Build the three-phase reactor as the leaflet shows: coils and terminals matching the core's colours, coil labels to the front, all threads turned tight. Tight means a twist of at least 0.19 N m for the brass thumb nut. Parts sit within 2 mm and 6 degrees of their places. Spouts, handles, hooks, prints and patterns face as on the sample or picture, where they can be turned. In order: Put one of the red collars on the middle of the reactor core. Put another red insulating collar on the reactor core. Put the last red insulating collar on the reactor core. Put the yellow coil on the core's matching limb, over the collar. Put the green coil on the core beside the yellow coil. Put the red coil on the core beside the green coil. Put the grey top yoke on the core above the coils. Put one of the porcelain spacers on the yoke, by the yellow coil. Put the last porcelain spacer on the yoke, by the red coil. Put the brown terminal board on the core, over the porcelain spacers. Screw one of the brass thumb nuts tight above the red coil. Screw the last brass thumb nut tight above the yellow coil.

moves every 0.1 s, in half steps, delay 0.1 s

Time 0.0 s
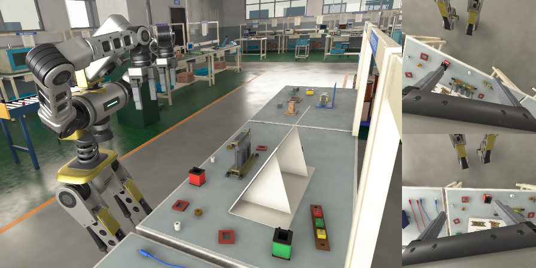C521 R450556480500600500524500597110e407514424 L462557545500600500524500597110e448516614

hold
B504500501
B516500503
B531500506
B545500509
B555501511
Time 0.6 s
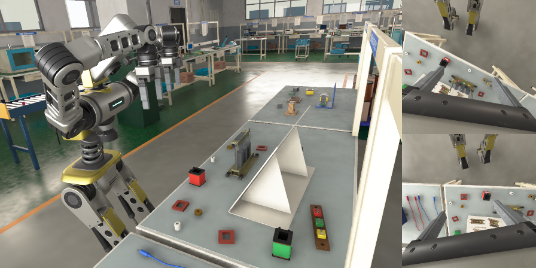C521 R458556479500600500522500597110e414514422 L470557544500600500522500597110e453516614

B560501511
B559501511
B553500510
B542500509
B529500506
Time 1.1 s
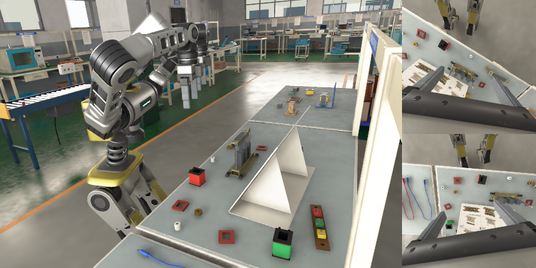C521 R490556476500600500519500598110e447514418 L499557541500600500519500598110e479516610

B513500503
B502500495
B498500483
B499500469
B500500456
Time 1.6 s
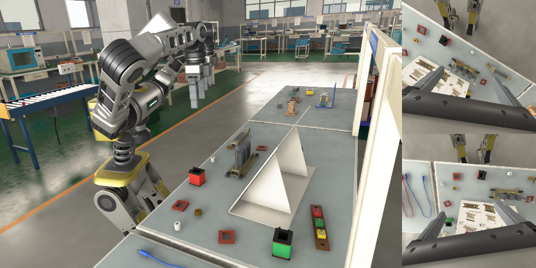C521 R493556473500600500521500598110e454514416 L504557538500600500521500598110e487516608

L502500498 B501500444
R498500498 B501500435
L500500498 B500500429
R500500498 B500500425
B500500424
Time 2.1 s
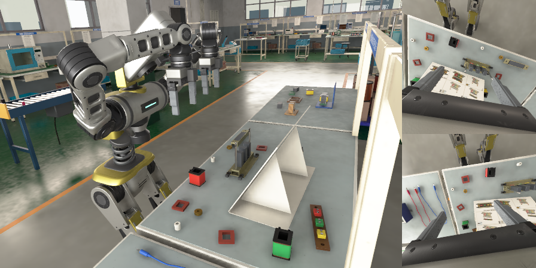C521 R482556458500600500542500591110e431514411 L507557519500600500542500591110e504516592

B500500426
B500500431
B500500439
B500500448
B500500460
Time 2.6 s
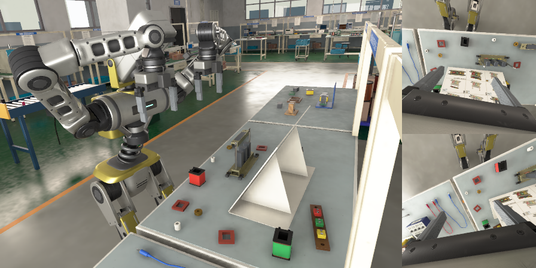C521 R465556444500600500564500577110e403514412 L504557497500600500564500577110e521516568

R501500502 B500500474
L501500502 B500500488
hold
hold
hold
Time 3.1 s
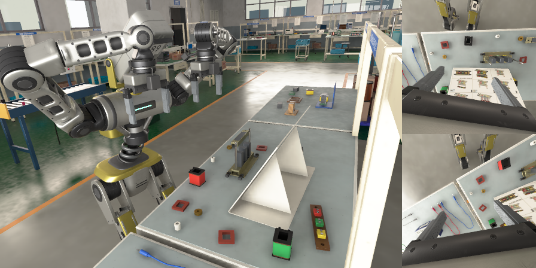C521 R460556442500600500569500573110e394514414 L503557492500600500569500573110e525516559

hold
R488518479500506500500 L489522488500498500500
R475536457500514500500 L476544476501496502500
R460556433500528500500 L464566462505492504500
R453568418500544500500e433546471 L456578455506488505500
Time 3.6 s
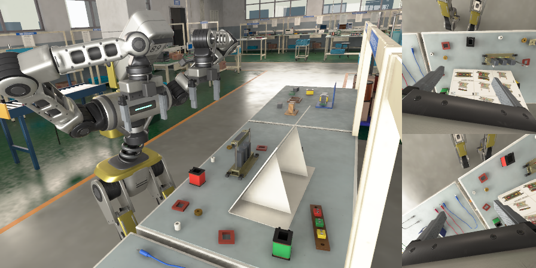C521 R456561436500600500574500568110e391516412 L499563489499600501567500574110e525516557

R449572414500552500500e427550476 L452586453505486507500
R448572412500552500500e429556479 L452586453503486508460
R448572412500552500500e434560483 L452586453503486508460
R448574412500554500500e436560489 L452586453505486507464
R448574412498554501500 L452586453505486507500
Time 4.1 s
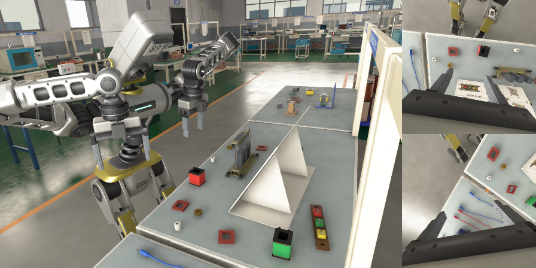C521 R443581413500600501596500526110e373531405 L487586476493600505557500582066e525516538

R449574414498552501500 L452586453503486508500e484522418
R449572414498552501500e453568496 L456588455503486508500e482526419
R451568417500548500500e458564500 L458590458503486508500
R459556431500532500500e468550503 L465594464503486508500
R471540452498516501500e484534502 L473598472502488506500
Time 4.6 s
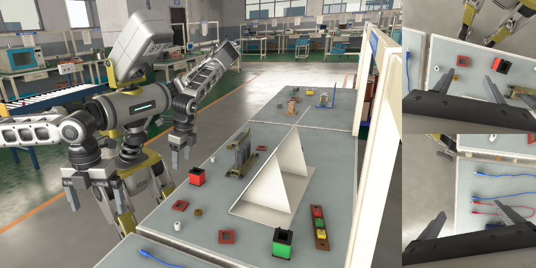C521 R429600390500600501598500481110e359548404 L475610464485599508546499589066e521523515

R487520475 L483602483501492504500
R496506491 L490602490
L495586496
L499566498
L500544500e493518483
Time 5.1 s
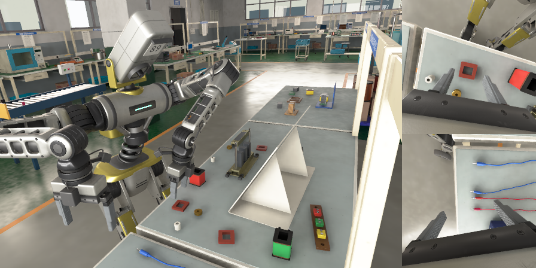C521 R426604385500600500597500477110e357552404 L471635461482598509542500591066e519538501

L500526500
L502514499
L500510500
hold
hold
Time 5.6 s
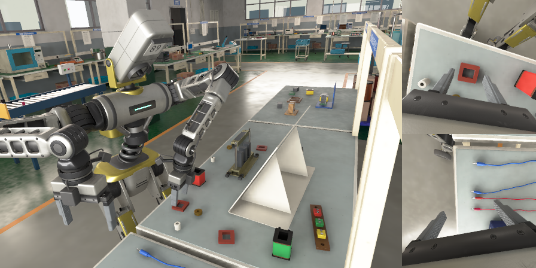C521 R426604386500600500597500477110e357552404 L471641461482598508542500591066e518541498

hold
L503510500
L504520499
L503526500
L500524500
L500520500
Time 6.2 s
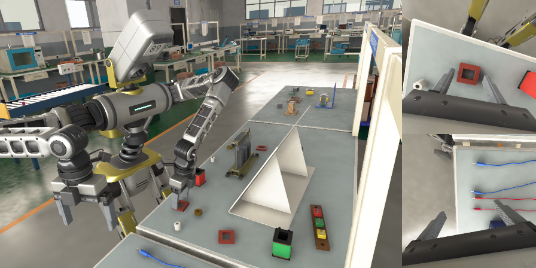C521 R426604386500600500597500477110e357552404 L472645461482598508542500591066e518544497

L502516499499498498500
L500510500
hold
hold
L500500500
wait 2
L500500500500500500474
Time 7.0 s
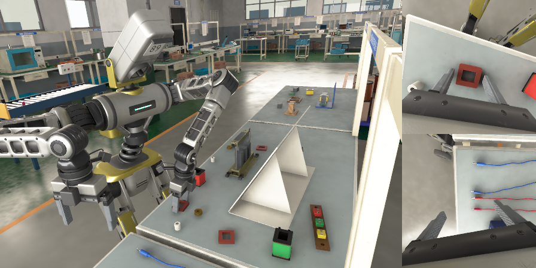C521 R426604386500600500597500477110e357552404 L472648461483598508541500591066e517546496

hold
hold
hold
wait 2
L502472503
L507442507500498500500
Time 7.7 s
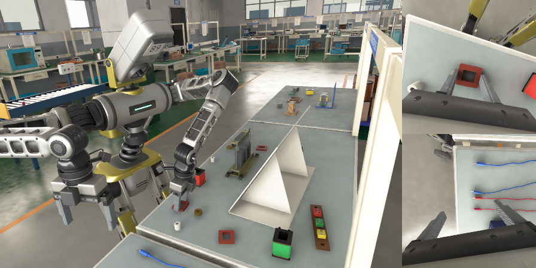C521 R426604386500600500597500477110e357552404 L472648461483598508541500591049e517546496

L524418524500488500500e522438553
L541410544500474500500e531426579
L558420562500460500500e538430603
L569440574501450502500e548454620
L576452581501446502500e561490643
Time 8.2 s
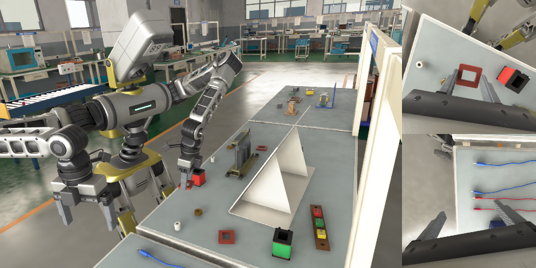C521 R426604386500600500597500477110e357552404 L480628469482598504525501597049e524530513

L579456584503446500500e567526661
L579460584503446500500e556554671
L580460583502444499500e533562672
L583460583502444499500e508564671
L583458583502446499500e484562658
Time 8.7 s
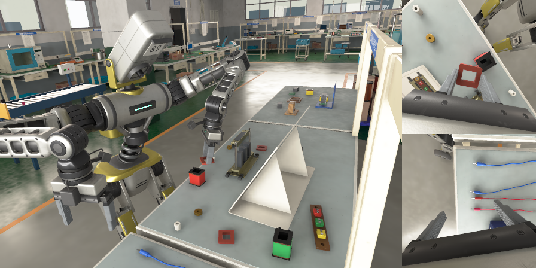C521 R426604386500600500597500477110e357552404 L500616491481598495475501597049e538537556

L581458585502446499500e468568645
L583458583502444499500e457572626
L583460583503444500500
L583462583503446500500
L583476583502450499500
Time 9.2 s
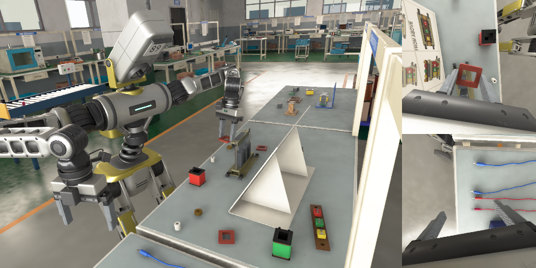C521 R426604386500600500597500477110e357552404 L522605513486598486431500573049e529555593

L578498580502458499500
L560540561503472500500
L539576538503486500500
L519586521
L507574510
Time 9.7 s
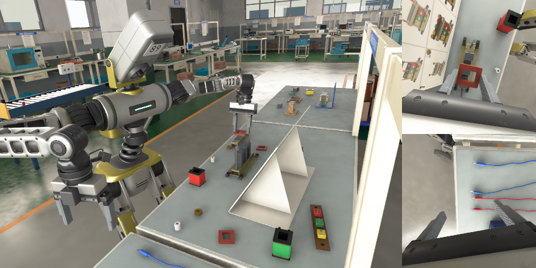C521 R426604386500600500597500477110e357552404 L538610530490598483412500548049e518569606

L501550502
L502530499
L502518499
L500512500
hold
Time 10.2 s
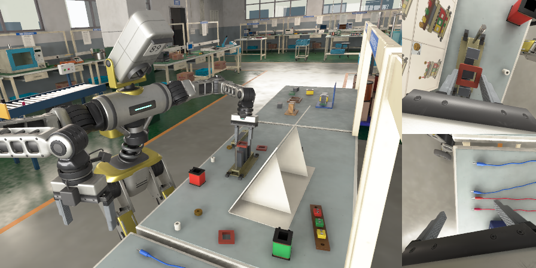C521 R426604386500600500597500477110e357552404 L539623531491598483412500548049e516570607

hold
hold
L501504502
L501508502
L500510500
L502508499
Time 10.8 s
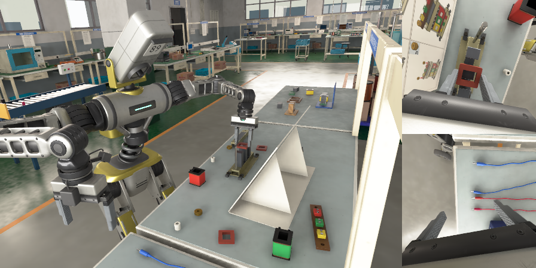C521 R426604386500600500597500477110e357552404 L539624531490598483412500548049e516570607

L502510499
L500512500
L498516501
L500520500
L500532500
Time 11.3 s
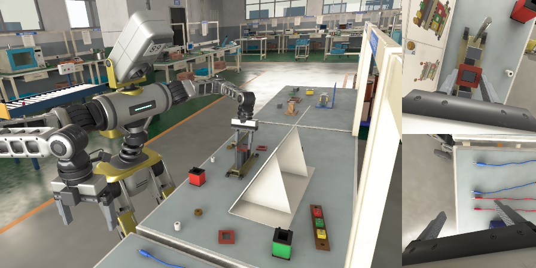C521 R426604386500600500597500477110e357552404 L539627531491598483412500548049e516570607

L500544500e506490498
L498548501e507488495
L498546501e509488496
L498536501
L500522500
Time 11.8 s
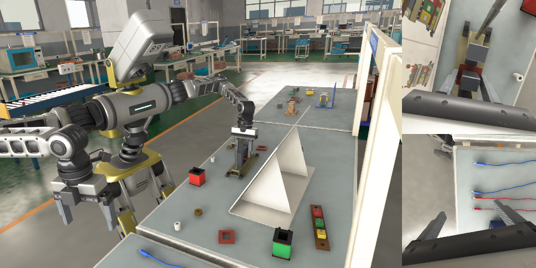C521 R426604386500600500597500477110e357552404 L539638531491598483412500548049e518568606

L500510500
L500506500
hold
hold
L500500500
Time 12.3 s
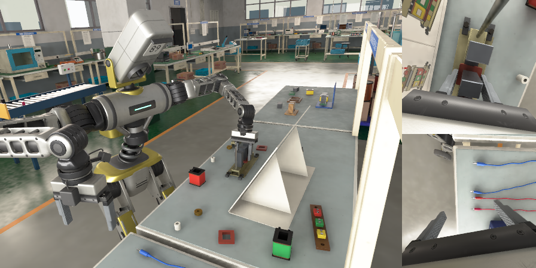C521 R426604386500600500597500477110e357552404 L539641531491598483412500548049e519567605

hold
hold
hold
L500500500500500500510
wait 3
L500470500
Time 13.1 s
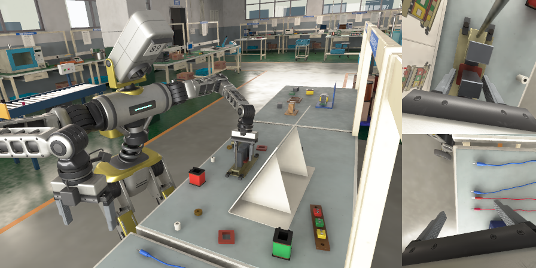C521 R426604386500600500597500477110e357552404 L539641531491598483412500548059e519567605

L503438500
L508408501500504500500
L518398505502514499500
L534420510503540498500
L548454513503566498500
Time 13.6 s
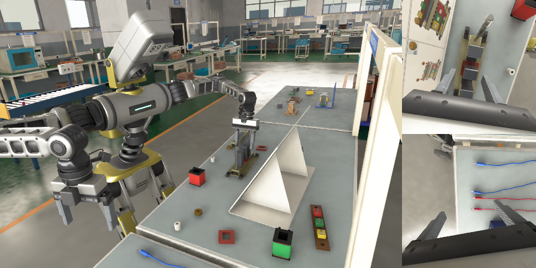C521 R426604386500600500597500477110e357552404 L541624532491598484414500551059e517568606

L556484514503582498500
L558502516505586497500
L556512517504586495500
L554518518501586494500
L552522522500586493500
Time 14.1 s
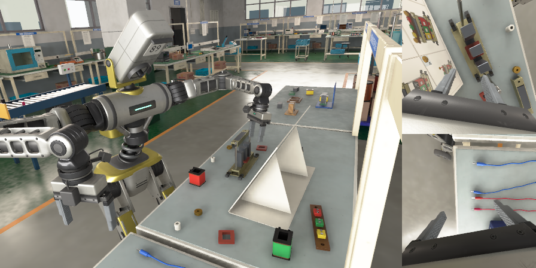C521 R426604386500600500597500477110e357552404 L555619535486599495468500595059e524564599

L548522527500586493507
L543524533500586493500
L539524538498586494500
L532524546497586495500
L523524550497586495500
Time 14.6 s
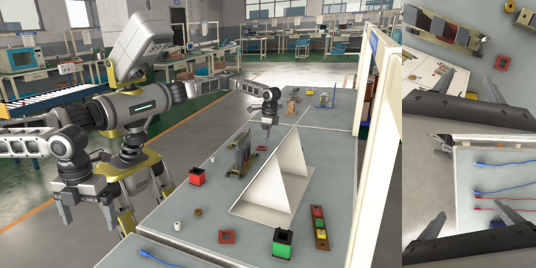C521 R426604386500600500597500477110e357552404 L567625543492600504544500590066e527563597

L512524552497586495500
L506522554497586495500
Re499500498 L502520555495586496500e465518534
L496520554494586499500e463522534
L494520551494588499500e463520531
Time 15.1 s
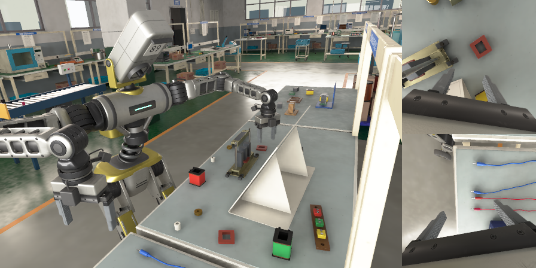C521 R426604386500600500597500477110e357552404 L571631558499600504595500533066e519566604

L492522555496584501500e464514528
L494526553496566501500e467514523
L496530547497546500500
L497528531500524500500
L499524516
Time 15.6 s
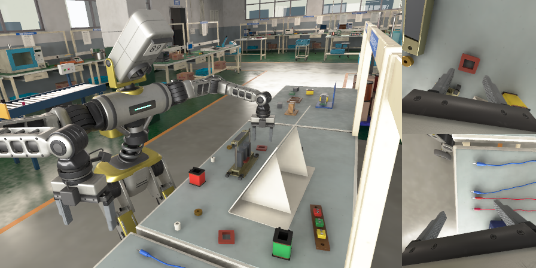C521 R426604386500600500597500477110e357552404 L569637571500600500595500469066e510570611

L498518504
L500510500500500500500
L502504499
hold
hold
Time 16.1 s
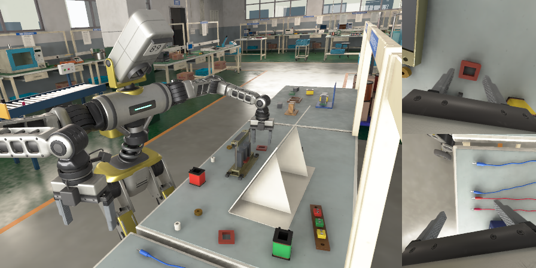C521 R426604386500600500597500477110e357552404 L569641573500600500594500465066e510570611

hold
L502508499
L503518500
L501526502
L501526502
L500522500
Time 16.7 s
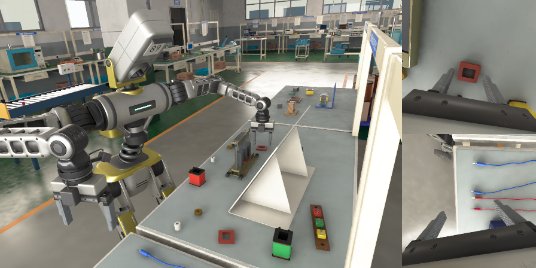C521 R426604386500600500597500477110e357552404 L570645573500600500594500466066e511570611

L500516500
L500508500
L500504500
hold
hold
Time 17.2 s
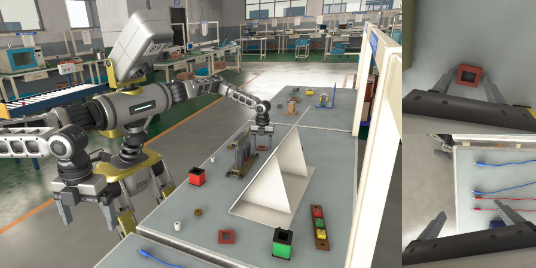C521 R426604386500600500597500477110e357552404 L570648573500600500594500465066e512569610

hold
L500500500500500500473
hold
hold
hold
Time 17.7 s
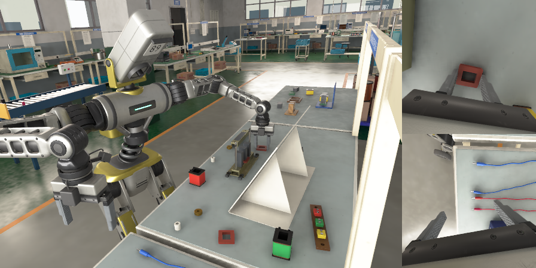C521 R426604386500600500597500477110e357552404 L570649573500600500594500465049e513569610

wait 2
L500472500
L500438500
L499410498e479512512
L498396497
L490390485500502500500
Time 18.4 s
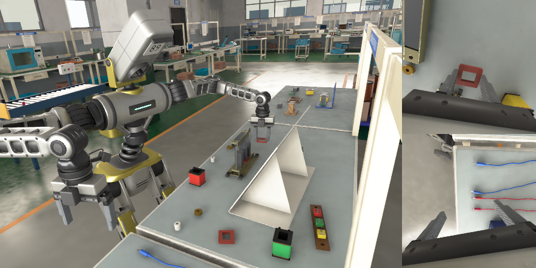C521 R426603386500600500597500477110e357552404 L569634573500600500594500466049e510571612

L476396473501506502500
L463406455501508502500
L453420440500510500500
L445434429500510500500e518496490
L439446421498510501500e526494482
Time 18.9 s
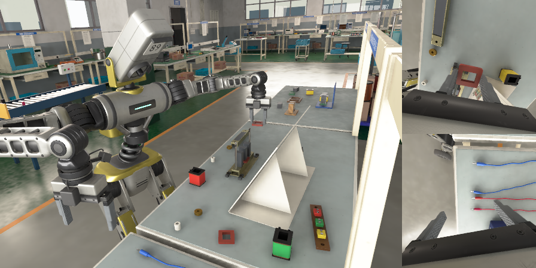C521 R426604386500600500597500477110e357552404 L561609562501600500592499460049e510570612

L437466417500510503500e529490479
L439488423500510503500
L453532440
L470570460498504501500
L483584480
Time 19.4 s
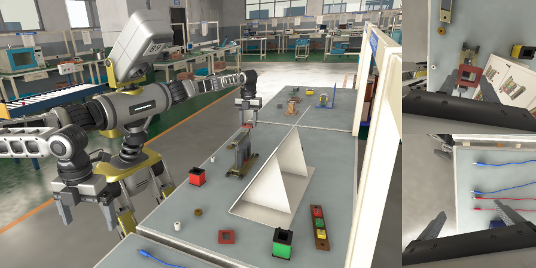C521 R426604385500600500597500477110e357552404 L547608544500600501588500453049e516567607

L494574495
L500552500
L500532500
L500518500
L500510500
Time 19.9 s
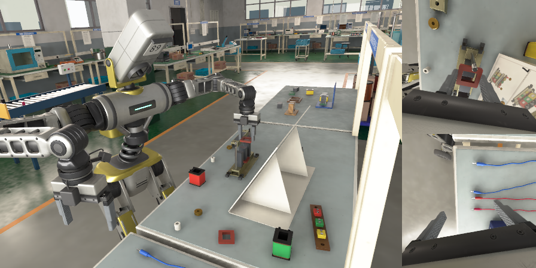C521 R426604386500600500597500477110e357552404 L545623542500600500588500452049e515567608

hold
hold
L500500500
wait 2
L500504500
L500506500
L500508500
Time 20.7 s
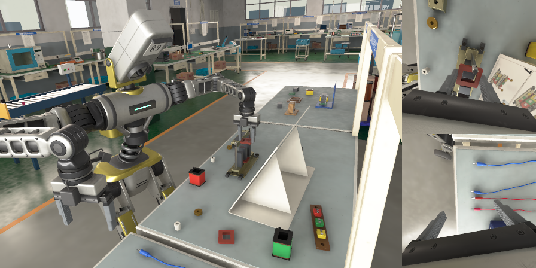C521 R426604386500600500597500477110e357552404 L545624542500600500588500452049e515567608

L500508500
L500510500
L500512500
L500516500
L500522500
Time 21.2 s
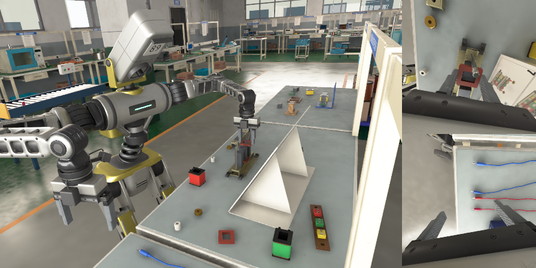C521 R426604386500600500597500477110e357552404 L545627542500600500588500452049e515567608

L500532500
L500544500
L500550500
L500548500
L500536500
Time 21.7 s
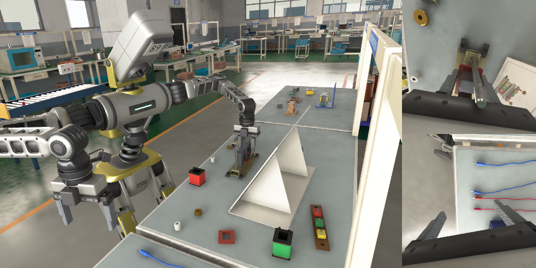C521 R426604386500600500597500477110e357552404 L545637542500600500588500452049e516567607

L500522500
L500510500
L500504500
L500502500
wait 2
L500502500500500500510
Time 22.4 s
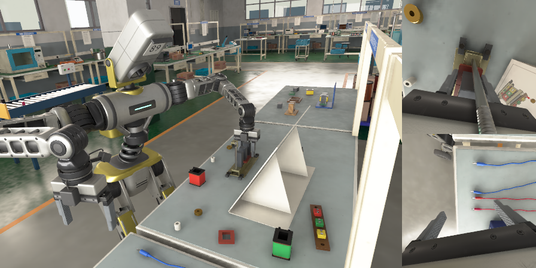C521 R426604386500600500597500477110e357552404 L545641542500600500588500452049e518566606

hold
hold
hold
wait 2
L500472500
L499440496e489508505
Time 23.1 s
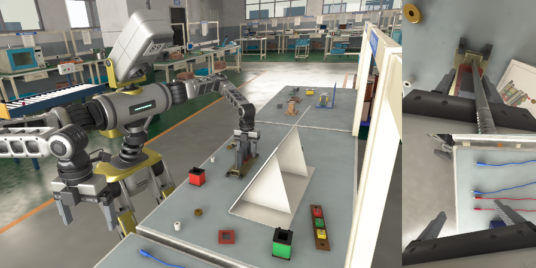C521 R426604386500600500597500477110e357552404 L545642542500600500588500452059e518566606

L491414480500496500500
L481410459500488500500
L466436431501472502500
L455468405501458502500
L448496392500448500500
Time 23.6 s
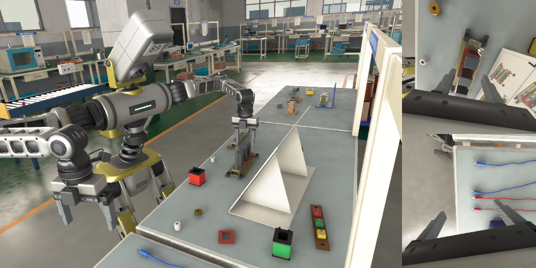C521 R426604386500600500597500477110e357552404 L541623534500600500592500462059e521565603

L446512389500442500500
L449516386500438500500e566466385
L451516385498438501500e554468369
L455516385498438501500
L456518385498440501507
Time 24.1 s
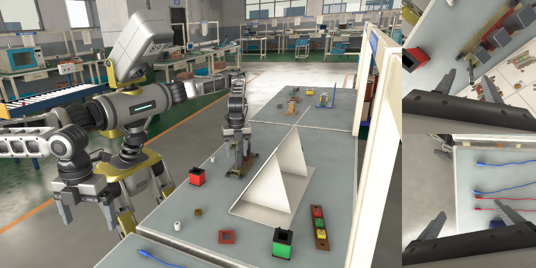C521 R426604386500600500597500477110e357552404 L528624504500600501599500512059e539557574

L462518383497440500500
L463518382497438500500e503500368
L466518379498438501500e490502368
L471516379500438500500
L477516377499440498500
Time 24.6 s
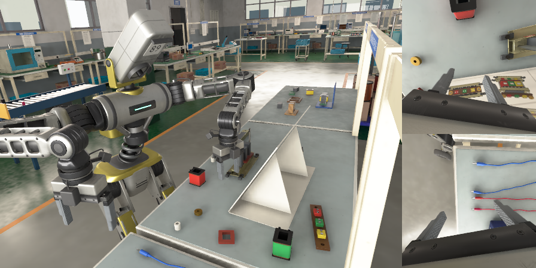C521 R426604386500600500597500477110e357552404 L517629474500600501578500563066e542556539

L483516378497440500500
L487518377497438500500
L489518376497438500500e441522392
L489518376499444498500e429524396
L490518382499452498500e419528403
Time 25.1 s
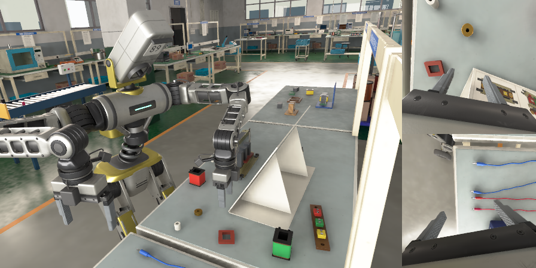C521 R426604386500600500597500477110e357552404 L512634441500600501533499594066e531561508

L493520403497468500500
L498522428497482500500
L503524459
L505524482
L505518494
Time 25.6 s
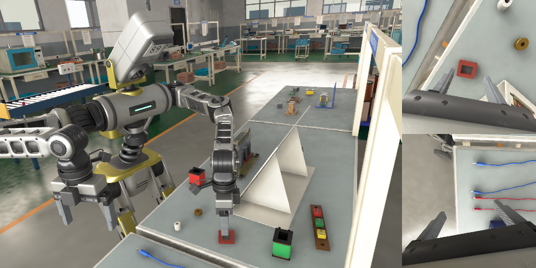C521 R426604386500600500597500477110e357553404 L509639419499600501508499600066e512569489

L503510498
L503506500
hold
L503500500
hold
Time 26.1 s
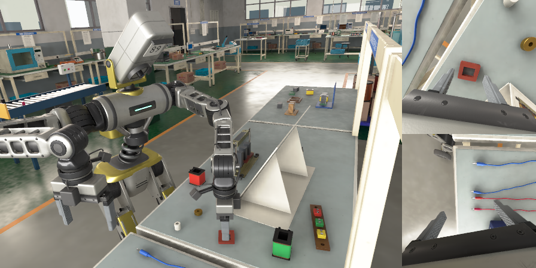C521 R426604386500600500597500477110e357553404 L510642418500600500508500600066e511571489

L500500500
L500510500
L503518500
L503524500
L500524500
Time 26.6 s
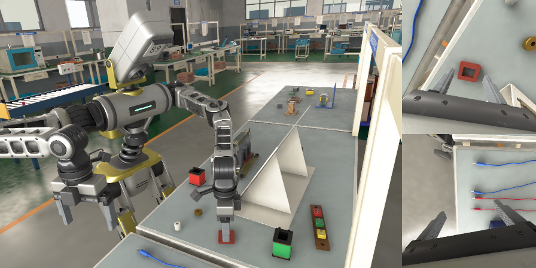C521 R426604386500600500597500477110e357553404 L510643418500600500508500600066e511572489

L500522500
L500516500
L500510500
hold
L500502500
